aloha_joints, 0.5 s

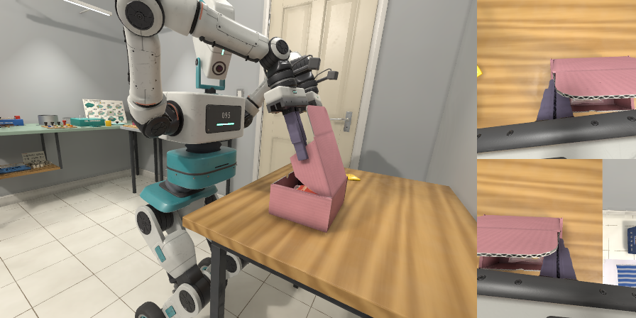R joints 146 26 -125 106 -64 65 71, 486 -112 978, 40 1 -92, -8 -100 -4, 2. L joints 147 19 -125 104 -62 65 76, 482 83 977, 40 1 -92, 12 -99 4, 2. Torso joints 211. Base. Camera 663 -648 1090, -55 80 -24, 81 58 5
[2.567, 0.339, -2.173, 1.814, -1.077, 1.127, 1.318, 0.01, 2.557, 0.445, -2.176, 1.849, -1.119, 1.143, 1.232, 0.01, 0.211, 0.000, 0.000, 0.000]

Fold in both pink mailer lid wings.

[2.591, 0.365, -2.142, 2.216, -1.598, 1.056, 1.876, 0.00, 2.560, 0.527, -2.146, 2.270, -1.667, 1.077, 1.757, 0.00, 0.211, 0.000, 0.000, 0.000]
